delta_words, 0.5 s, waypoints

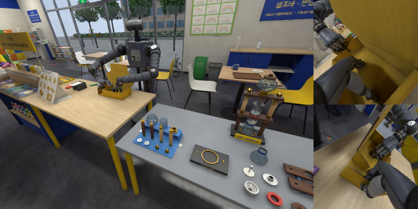R -611 561 1337, -9 100 4, 91 10 -41, 0, tips 16 31 123, 21 43 123, 4 43 123, -12 47 122, -28 49 109. L -416 598 1238, 1 100 7, 74 4 -67, 96, tips 16 11 123, 21 -101 126, 5 -102 125, -13 -102 121, -28 -100 104. Base. Camera 1394, -2 51 86, 100 4 0

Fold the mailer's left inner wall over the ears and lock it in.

R right 4 up 8 near 3 tipaway 1 tipleft 2t503529489i498484491m502492495l500500501 L right 3 down 11 near 1 tipaway 1 close 18t500490503i501503501m500502501r500500500l500499500 B500500500
